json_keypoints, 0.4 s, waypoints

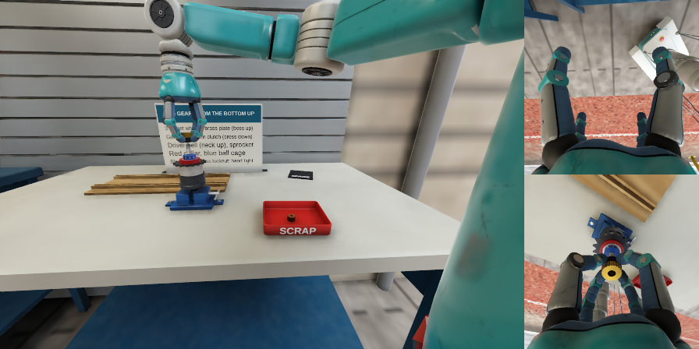R 552 -238 172, 0 0 -100, -86 -51 0, 22, tips 0 -18 122, 18 0 122, 0 18 122, -17 0 122. L 471 249 130, 0 0 -100, 0 -100 0, 126, tips 0 73 123, 73 0 123, 0 -73 123, -73 0 123. Base. Head -46 18. Camera 142 -67 217, 66 -68 -32, -72 -70 0
{"right": {"points": [551.8, -238.4, 291.9, 569.7, -227.6, 171.9, 533.6, -248.8, 171.9], "thumb": [0.0, -17.7, 122.1], "index": [17.9, 0.0, 122.1], "middle": [0.0, 17.6, 122.0], "ring": [-17.4, 0.0, 121.9]}, "left": {"points": [471.6, 249.1, 250.4, 471.4, 176.1, 130.5, 471.3, 322.2, 130.4], "thumb": [0.0, 72.7, 123.1], "index": [72.8, 0.0, 123.1], "middle": [0.0, -72.8, 123.1], "ring": [-72.8, 0.0, 123.1]}, "base": [0.0, 0.0, 0.000], "head": [-0.798, 0.320]}

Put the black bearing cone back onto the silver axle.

{"right": {"points": [552.1, -239.1, 283.9, 563.3, -231.4, 163.9, 540.0, -245.0, 163.9], "thumb": [0.0, -7.0, 117.1], "index": [2.1, 0.0, 114.2], "middle": [0.0, 2.8, 115.0], "ring": [-2.6, 0.0, 114.9]}, "left": {"points": [470.9, 249.4, 250.9, 470.8, 176.4, 130.8, 470.7, 322.5, 130.9]}, "base": [0.0, 0.0, -0.001], "head": [-0.783, 0.327]}
